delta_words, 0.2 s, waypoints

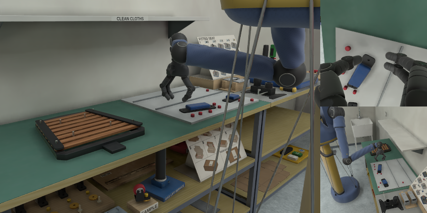R 80 360 1351, -1 100 0, -79 -1 61, 58, tips 0 -41 165, 15 40 167, -15 39 167. Base. Camera 1199, 0 28 96, 100 0 0

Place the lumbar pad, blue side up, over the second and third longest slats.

R right 30 away 13 cw 10 close 1t500501500i500501500m500500500 B500500500
